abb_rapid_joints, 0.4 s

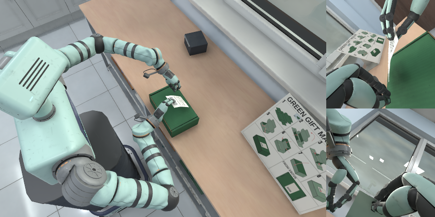R joints 45 37 -76 118 -29 -87 130, 475 -17 165, 82 32 -47, 50 0 87, 0, tips 13 37 104, 18 45 105, 3 46 106. L joints 58 46 -53 93 92 -51 -1, 541 60 118, 9 -19 -98, -45 87 -21, 0, tips 12 -34 104, 18 -42 105, 4 -41 105. Torso joints 249. Base. Camera 233 -445 1021, 20 43 -88, 88 -48 -4
T_ROB_R: MoveAbsJ [45.5,37.0,-75.7,118.1,-29.2,-87.3,129.9], vmax, fine, tool0;
T_ROB_R: g_MoveTo 0.0;
T_ROB_R: Set_thumb [12.5,36.8,104.3];
T_ROB_R: Set_index [17.7,44.7,104.7];
T_ROB_R: Set_middle [3.4,46.2,105.6];
T_ROB_L: MoveAbsJ [58.0,45.5,-52.8,93.2,91.7,-51.3,-1.0], vmax, fine, tool0;
T_ROB_L: g_MoveTo 0.0;
T_ROB_L: Set_thumb [12.3,-34.4,103.7];
T_ROB_L: Set_index [18.1,-41.9,105.2];
T_ROB_L: Set_middle [3.9,-40.5,104.7];
Set_torso [249.3];
Set_base [0.0,0.0,0.0];

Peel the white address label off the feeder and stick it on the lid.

T_ROB_R: MoveAbsJ [44.0,36.0,-78.5,115.0,-32.7,-87.9,133.5], vmax, fine, tool0;
T_ROB_R: Set_thumb [13.6,48.2,100.1];
T_ROB_R: Set_index [16.9,35.3,100.7];
T_ROB_R: Set_middle [3.8,42.2,103.6];
T_ROB_L: MoveAbsJ [58.1,45.2,-53.0,93.2,91.2,-51.3,-0.5], vmax, fine, tool0;
T_ROB_L: Set_thumb [12.5,-37.4,102.7];
T_ROB_L: Set_index [17.8,-39.5,104.1];
T_ROB_L: Set_middle [4.2,-40.3,104.4];
Set_base [-0.1,-0.1,0.0];
